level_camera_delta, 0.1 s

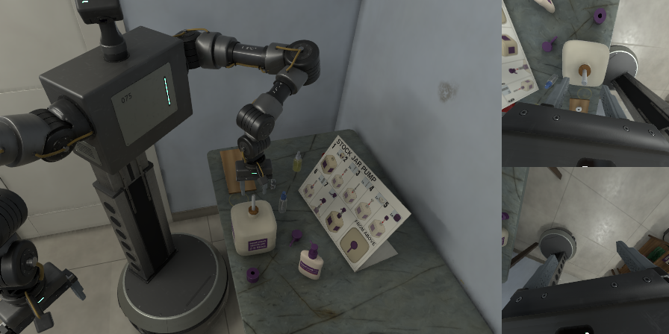R -388 724 300, 0 100 0, -56 0 -83, 110. L 10 906 796, 0 100 0, -100 0 -9, 58. Base. Camera 1189, 0 71 71, 100 0 0

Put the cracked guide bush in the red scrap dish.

R500500499 L500499505501501500500 B500500500
